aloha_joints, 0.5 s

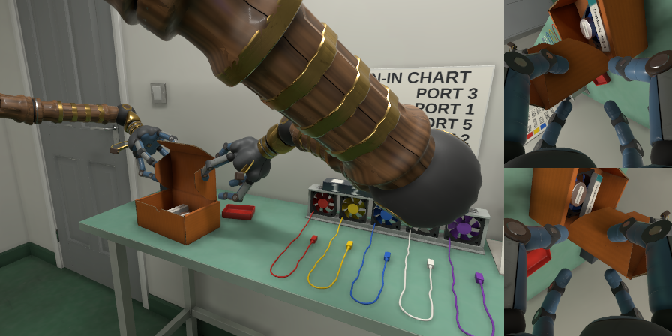R joints 52 54 -91 98 96 -55 -27, 672 -4 158, 5 82 -57, 49 48 73, 82, tips 0 -50 179, 49 0 178, 0 51 179, -52 0 179. L joints 56 63 -88 73 120 -80 -64, 702 234 159, -14 -81 -57, -36 58 -74, 81, tips 0 51 179, 50 1 178, 0 -51 179, -51 0 179. Torso joints 407. Base. Camera -36 -491 416, 85 46 -25, 47 -88 0
[0.984, 1.108, -1.543, 1.277, 2.093, -1.398, -1.119, 0.42, 0.000, 0.051, 0.179, 0.050, 0.001, 0.178, 0.000, -0.051, 0.179, -0.051, 0.000, 0.179, 0.915, 0.941, -1.588, 1.707, 1.672, -0.959, -0.476, 0.42, 0.000, -0.050, 0.179, 0.049, 0.000, 0.178, 0.000, 0.051, 0.179, -0.052, 0.000, 0.179, 0.407, 0.000, 0.000, 0.000]

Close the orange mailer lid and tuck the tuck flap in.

[1.189, 1.004, -1.574, 1.521, 1.971, -1.239, -1.298, 0.42, 0.000, 0.051, 0.179, 0.051, 0.000, 0.178, 0.000, -0.051, 0.179, -0.051, 0.000, 0.179, 1.060, 0.882, -1.724, 1.909, 1.368, -0.798, -0.519, 0.41, 0.000, -0.051, 0.179, 0.051, 0.001, 0.178, 0.000, 0.051, 0.179, -0.052, 0.000, 0.179, 0.406, 0.000, 0.000, 0.000]
